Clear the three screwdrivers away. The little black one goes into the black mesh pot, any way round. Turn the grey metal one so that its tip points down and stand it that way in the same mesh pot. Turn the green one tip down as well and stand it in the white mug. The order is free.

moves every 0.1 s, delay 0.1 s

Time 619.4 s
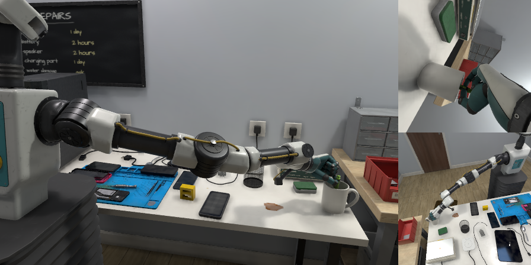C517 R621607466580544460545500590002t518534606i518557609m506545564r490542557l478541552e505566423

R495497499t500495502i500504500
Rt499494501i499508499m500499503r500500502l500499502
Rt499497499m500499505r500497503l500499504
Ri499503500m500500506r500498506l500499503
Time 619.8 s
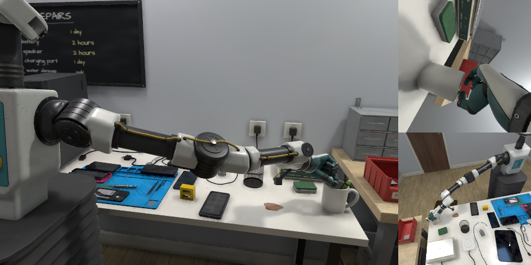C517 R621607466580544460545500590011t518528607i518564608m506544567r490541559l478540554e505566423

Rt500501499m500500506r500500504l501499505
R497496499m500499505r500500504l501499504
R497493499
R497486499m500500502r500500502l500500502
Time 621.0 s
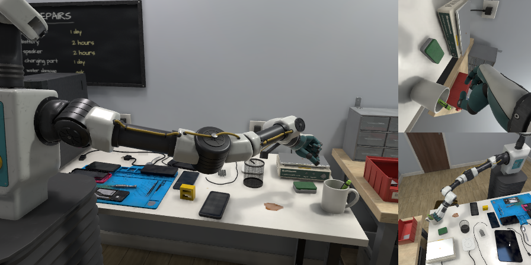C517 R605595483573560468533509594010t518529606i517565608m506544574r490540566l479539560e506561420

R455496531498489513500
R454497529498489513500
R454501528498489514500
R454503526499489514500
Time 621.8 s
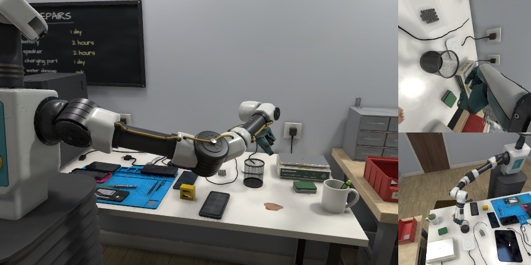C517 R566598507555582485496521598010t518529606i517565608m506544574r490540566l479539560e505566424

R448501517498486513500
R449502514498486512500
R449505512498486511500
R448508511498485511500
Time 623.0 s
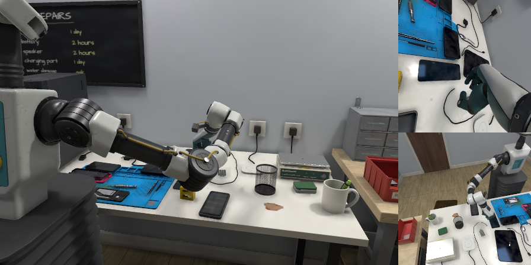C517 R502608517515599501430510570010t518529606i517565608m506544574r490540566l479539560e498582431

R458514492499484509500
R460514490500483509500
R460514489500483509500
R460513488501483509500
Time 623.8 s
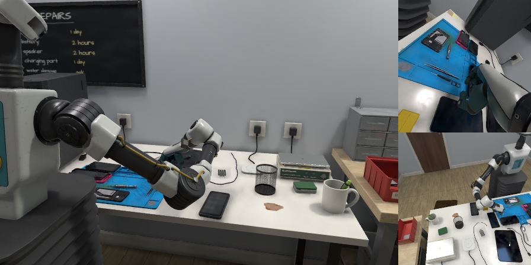C517 R469620509488599504406487531010t518529606i517565608m506544574r490540566l479539560e488597430

R480517492502492505500
R488518495501495503500
R495514498
R499508499
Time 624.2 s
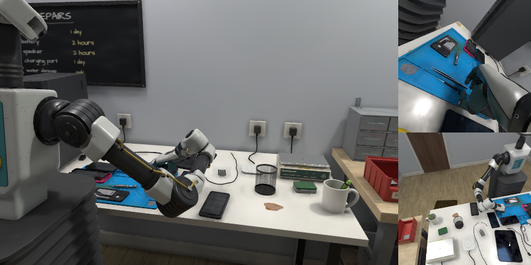C517 R463627507482598504404481522010t518529606i517565608m506544574r490540566l479539560e484602429

R500503499
hold
hold
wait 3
R501498500
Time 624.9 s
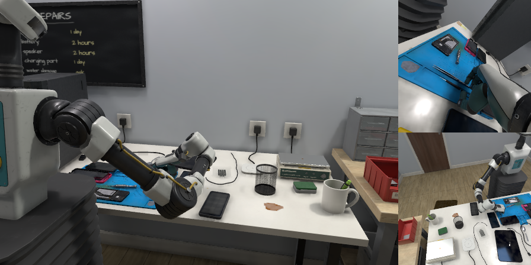C517 R463629506482598504404482522010t518529606i517565608m506544574r490540566l479539560e484602429

R502499500
R501499500
hold
hold
R495502496t500504500i501496499
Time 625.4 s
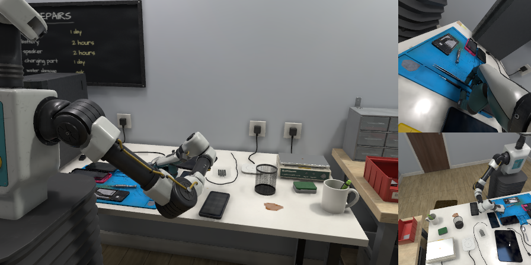C517 R464629507482598504404482522010t518529606i517565608m506544574r490540566l479539560e484602429

R492507493500499500500t500502500i500497499r500500499l500500499
R493510492t500503500i500497500r499500500l501500500
R495509495500499500500t500501499i500498499r500500499
R497507498500499500500t500502500i500499500r500500501
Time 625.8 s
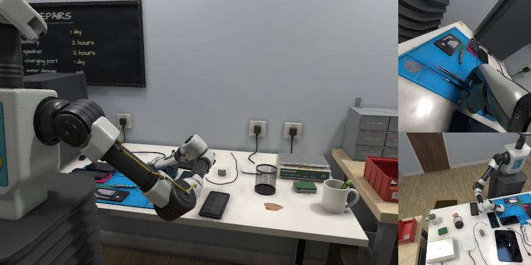C517 R462632504482598504404482522006t518532606i518562608m506544574r490540566l479539559e483603427

R498506499t500501499i500497499r501500500
R499505499t501504498i501494498m500500497r500500498l500500498
Rt501506498i501493497r500500497l500500497
Rt500500501i499502501m500500501r500500501l500500501
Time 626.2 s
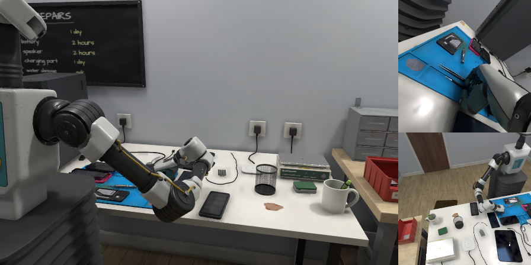C517 R462633504483598504404482521001t517534605i519557606m506544572r490540565l479539558e482603427

Ri499505502r500500502l500500502
Rt500499502
Rt500504502i500496501
Rt500504501
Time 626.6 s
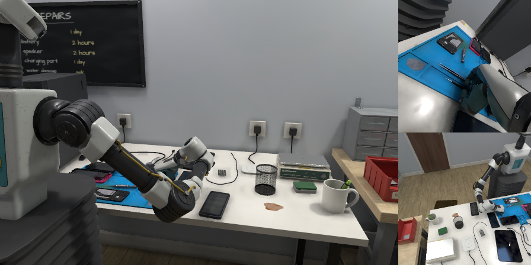C517 R462633504483599504404483521003t517534606i518560608m506544574r490540566l479539560e482603427

Rt500505500
Ri501494499
hold
Rt500501499i500499500
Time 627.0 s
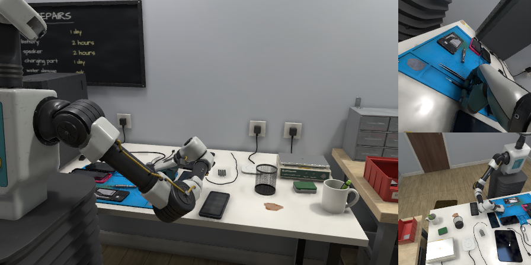C517 R462633504483599504404483521000t517534608i519553608m506544574r490540566l479539560e483603427

Rt501503497i500498498m500500499r500500499l500500499
Rt501506496i501497497m500500497r500500497l501500497
R497503500t501505498i501497498
R497502500t501506498i501496498m500500497r500500497l501500497
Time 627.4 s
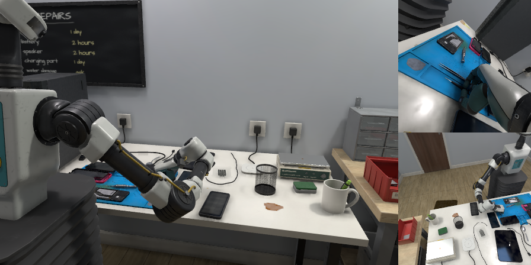C517 R462633504483599504404483521000t517534606i519553607m506544572r490540564l479539558e483603427

R497499500m500500497r500500497l500500497
R497496500m500500497r500500497
R497490499m500500497r500500497l500501498
R498483499
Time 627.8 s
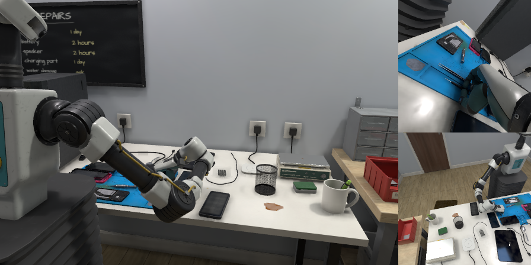C517 R462633504482598504404482521000t518535607i519553608m507544568r491540560l479539555e483603427

R499480499i500495497m500500497r500501497l500501498
R499482499
R499486499i501495497m500500497l500501498
Rm500501498r499501499
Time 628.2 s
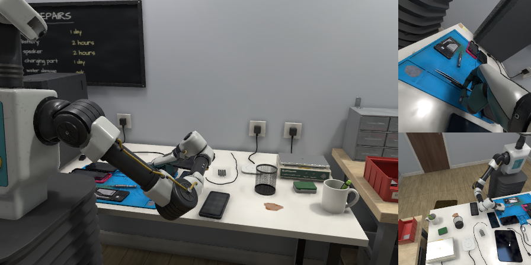C517 R462626504482598504404482521000t518535607i519553608m507544565r491541557l479540552e485601427

hold
hold
Rt500505498m500500499r500502499l500501499
R499498500
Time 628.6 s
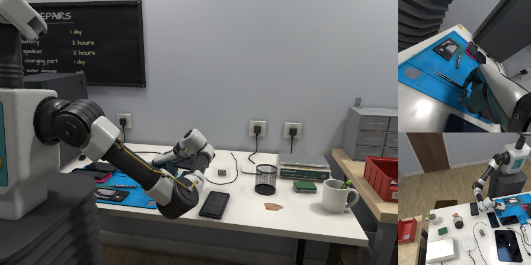C517 R462625504482598504404481521000t518535607i519553608m507545563r490542557l478541551e485601427

R500493500
R502487500501500500500
R510479499504499502500
R520472500507499504500
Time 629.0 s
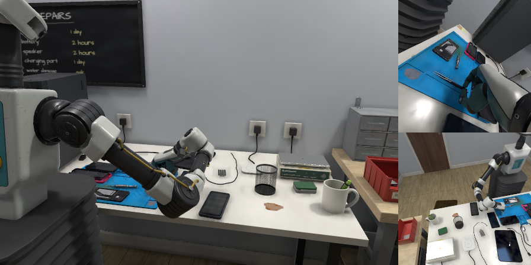C517 R463622504481598505404481520000t518535607i519553608m507545563r490543556l478542550e487598427

R533469501511500505500
R541469502514501505500
R546470502516502505500
R547472503517504504500
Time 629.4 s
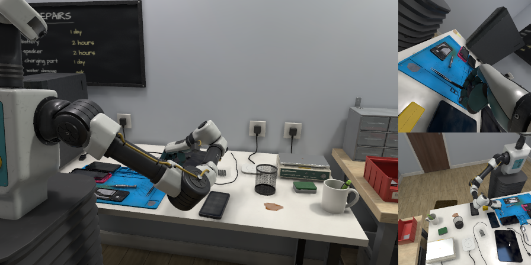C517 R477610506475594521406471516000t518535607i519553608m507545563r490543556l478542550e496587422

R548476503518505501500
R549479502518506499500
R550482501518508498500
R551483501517509496500
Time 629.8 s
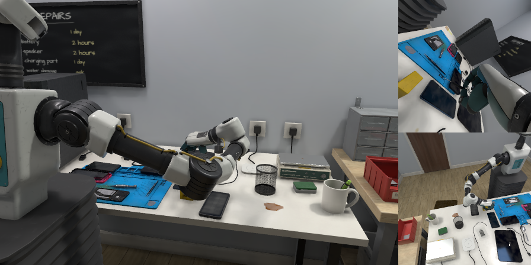C517 R498600508475585546408465515000t518535607i519553608m507545563r490543556l478542550e502575415

R549485500516509494500
R548487500516510493500
R548489499515510492500
R548489497514511490500
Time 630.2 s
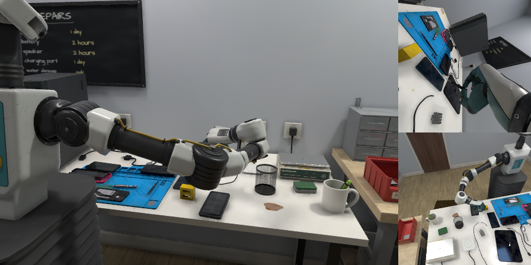C517 R520594509490573567407468520000t518535607i519553608m507545563r490543556l478542550e505566411

R547489496513511489500
R546490495512511488500
R544492495511511487500
R543494494510511487500
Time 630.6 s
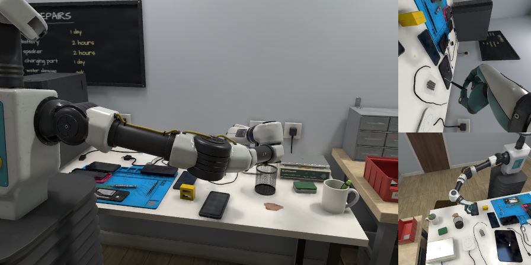C517 R541590508511560579407478529000t518535607i519553608m507545563r490543556l478542550e506561409

R543496493510511486500
R542499491509511486500
R539501490507511486500
R536501489506511487500
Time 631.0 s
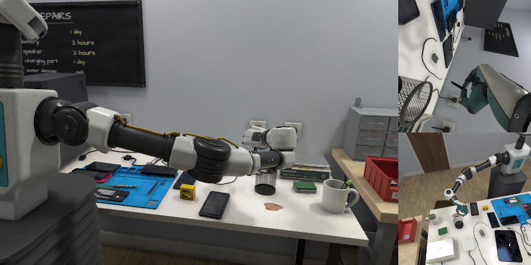C517 R561589506534544583409491542000t518535607i519553608m507545563r490543556l478542550e505565411

R527501490505509490500
R516500492503506494500
R506499495501503497500
hold
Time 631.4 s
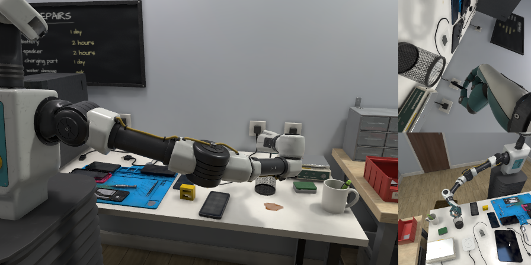C517 R572590503548535581414499551000t518535607i519553608m507545563r490543556l478542550e505567412

Rt499504498i501494496
hold
hold
hold
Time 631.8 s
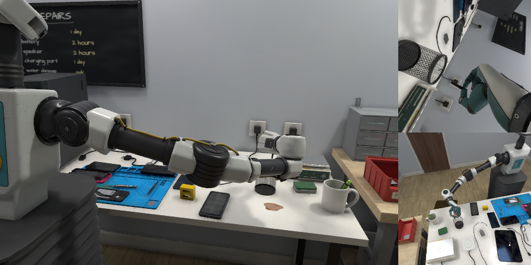C517 R572590503548535581414500551000t517535607i519553608m507545562r490543556l478542550e505567412

R497504498
R496512498501500499500
R494522496
R493527493
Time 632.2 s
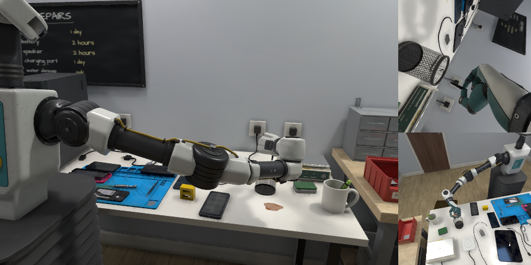C517 R572594502548534581414500551000t517535607i519553608m507545562r490543556l478542550e504570412

R493527492
R494522493
R495515495
R495508496
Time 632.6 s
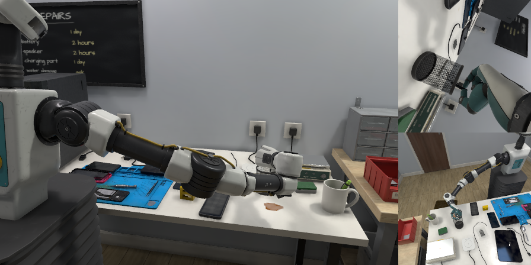C517 R571605500548534581414500551000t517535607i519553608m507545562r490543556l478542550e502576412

R496502498
R497499498
hold
hold
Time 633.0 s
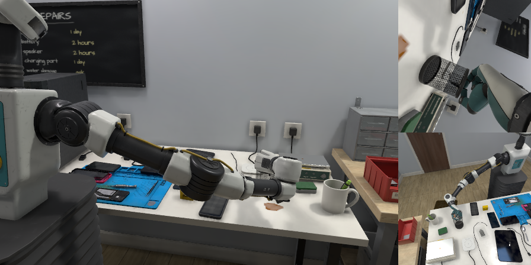C517 R570607500548534581414500551000t517535607i519553608m507545562r490543556l478542550e501576412

hold
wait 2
R495497498
hold
hold
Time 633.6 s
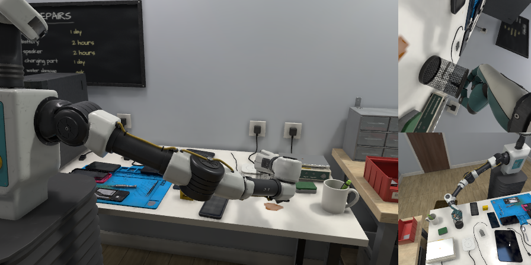C517 R570607500548534581414500551000t517535607i519553608m507545562r490543556l478542550e501576411

R497496498
hold
hold
Rt500502499i501496497
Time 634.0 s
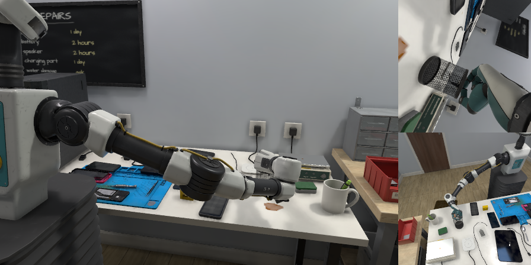C517 R570607500548534581414500551000t517535607i519553608m507545562r490543556l478542550e502575411

Rt500501500i500499500
Rt500498500i500502500
Rt500496501i499504500
Rt500493500i499511500m500500502r500499501l500499501
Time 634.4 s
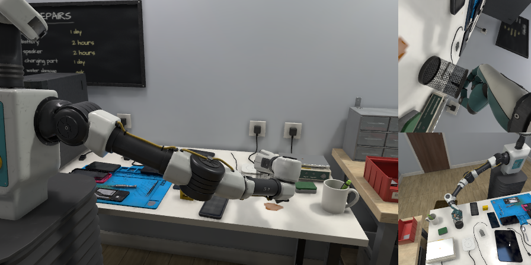C517 R570607499548534581414500551002t517533607i519555608m507545562r490543556l478542550e502575411

Rt500496500i499509500m500499506r500499502l501497503
Rt500499499r500498506l500499504
Rm500500506r500499504l500500505
R497495499m500500506r500497504l501499505
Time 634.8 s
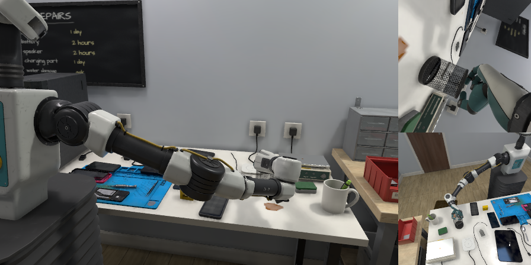C517 R570607499548534581414500551009t517530607i518564608m507544569r490541561l478540555e502575411

R498489498r500499505l501499504
R498482498
R497479498m500500501r500500502l500500502
R497481499r500501501
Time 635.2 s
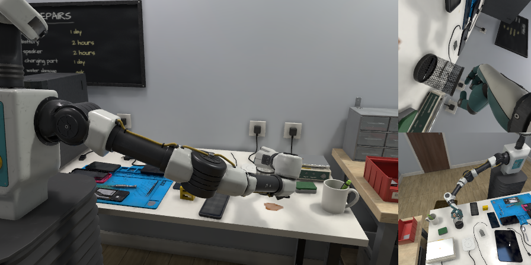C517 R570602499548534581414500551009t517530606i518564608m507543573r490540565l479539559e503570408

R497488499
hold
R497497498
hold
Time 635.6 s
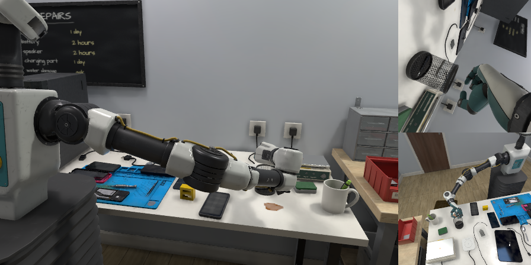C517 R570600500548534581414500551009t517530606i518564608m507543574r490540566l479539560e504568407

hold
R496493498e499498500
R496484498e498494500
R496475498e497489502
R496470497e497485502
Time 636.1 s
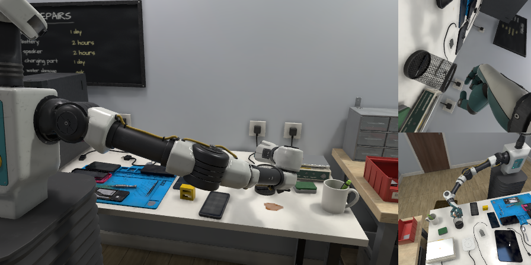C517 R570596500548534581414500551009t517530606i518564608m507543574r490540566l479539560e504564407

R496471497e497485502
R496476498e497488504
R497480498e496491506
R497481499e496490506
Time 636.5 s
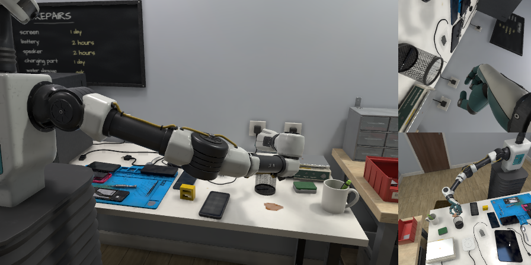C517 R570585499548534581414500551009t517530606i518564608m507543574r490540566l479539560e503558408

R497480499e497488506
R496484499e496490508
R497490499e495493510
R497496499
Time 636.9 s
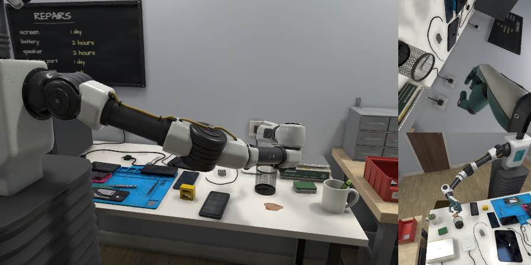C517 R570579499548534581414500551009t517530606i518564608m507543574r490540566l479539560e501553410

hold
hold
hold
hold
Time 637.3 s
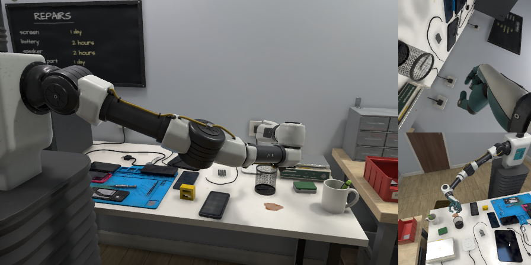C517 R570579500548534581414500551009t517530606i518564608m507543574r490540566l479539560e501553411

hold
R497497500
R496497503501501500500
R495496507502503501500
R493496511503504501500
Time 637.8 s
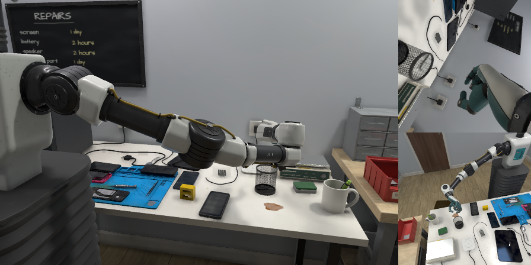C517 R570579501549533581415499552009t517530606i518564608m507543574r490540566l479539560e501554410

R492495515504504501500
R490495519505505502500
R489494522506506504500
R486494523506507505500
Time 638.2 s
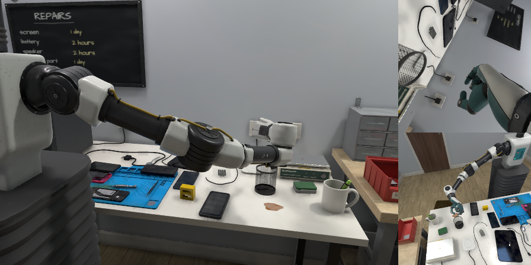C517 R567578508553530579418494558009t517530606i518564608m507543574r490540566l479539560e500557410

R484495523506509506500
R482496522506510507500
R480497522507510509500
R477498520506510512500
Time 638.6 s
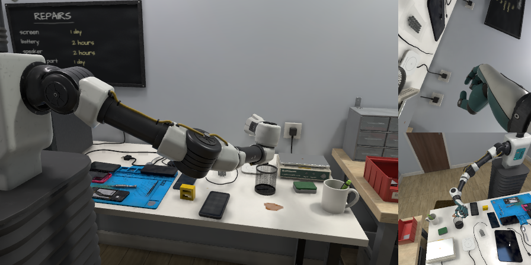C517 R562577518560529574428481566009t517530606i518564608m507543574r490540566l479539560e498561409

R474500518505510514500
R472502516504510515500
R470504513503511516500
R467507509502511517500
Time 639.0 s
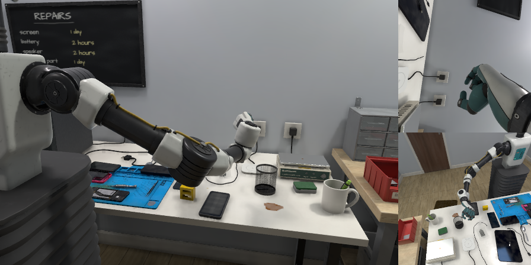C517 R552578525564537567444463574009t517530606i518564608m507543574r490541566l479539560e494566407

R466509506500509517500
R464512503498508518500
R463512500497508518500
R461513497496507518500
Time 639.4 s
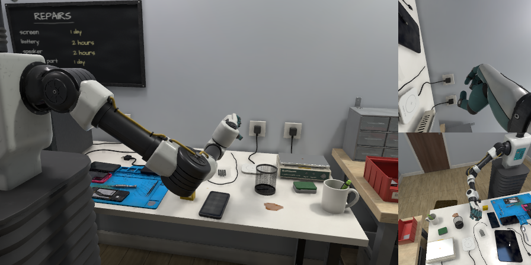C517 R537584527561554558466452580009t517530606i518564608m507543574r490541566l479539560e490571405

R462512494495506517500
R463512493494505515500
R465511492494504514500
R468510491494503512500
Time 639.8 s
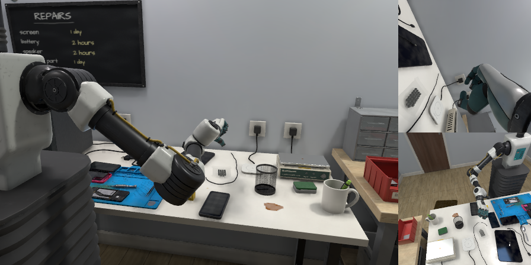C517 R522591525551571549485452586009t517530606i518564608m507543574r490541566l479539560e487575402

R471507491494503511500
R475506492495502509500
R479504493496501507500
R485502495497500505500
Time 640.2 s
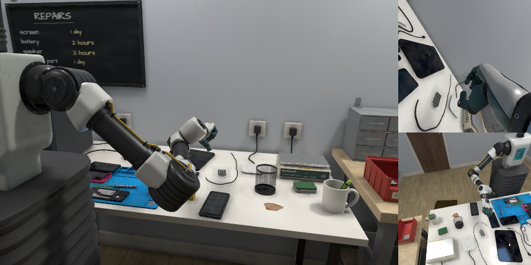C517 R510595521541581542495457590009t517530606i518564608m507543574r490541566l479539560e485577400

R491500497498500503500
R496500499
R498499500
hold
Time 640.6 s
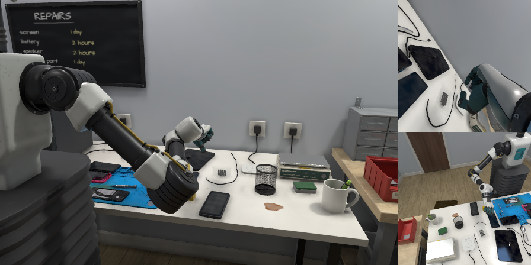C517 R507596520538584539496459591009t517530606i518564608m507543574r490541566l479539560e485577400

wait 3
R500499501
hold
R500499501
hold
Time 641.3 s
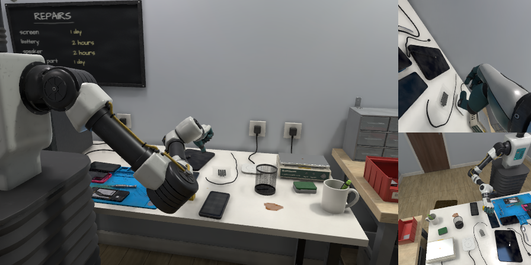C517 R507596520538584539496459591009t517530606i518564608m507543574r490541566l479539560e485577400

hold
hold
R494501499499501502500
R487504497497501504500
R475508493495502508500
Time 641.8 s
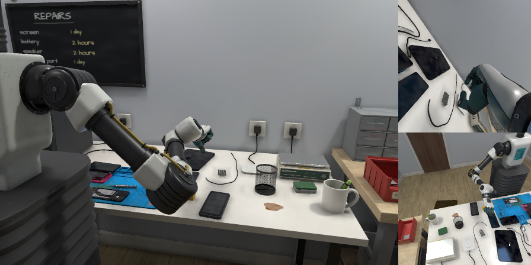C517 R505597519536585538498460592009t517530606i518564608m507543574r490541566l479539560e483579400

R465511490494503511500
R458514488492503514500
R455515487491502515500
R454515487491500515500
